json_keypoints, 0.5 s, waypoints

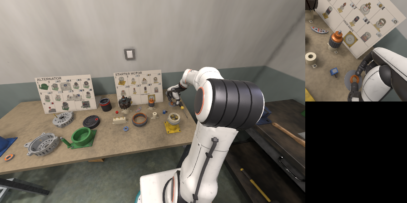R 605 -130 93, -15 -5 -99, 95 28 -16, 11, tips 24 43 155, 25 87 156, 9 64 89, -14 59 80, -31 59 73. Base. Camera 24 141 655, 74 -13 -66, -17 -98 0
{"arm": {"points": [622.9, -123.3, 211.9, 590.4, -134.2, 95.8, 619.9, -125.5, 90.9], "thumb": [24.2, 42.8, 155.1], "index": [25.0, 86.7, 156.5], "middle": [8.8, 63.7, 89.3], "ring": [-14.1, 59.3, 80.1], "little": [-31.0, 58.8, 72.6]}, "base": [0.0, 0.0, 0.000]}

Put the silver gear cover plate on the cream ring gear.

{"arm": {"points": [523.5, -95.1, 264.1, 493.9, -103.4, 147.7, 512.9, -98.1, 144.2], "thumb": [25.0, 49.7, 151.7], "index": [26.0, 80.9, 153.7], "middle": [8.8, 63.6, 89.3], "ring": [-14.4, 59.4, 80.0], "little": [-29.9, 58.1, 73.0]}, "base": [-0.1, 0.0, 0.000]}
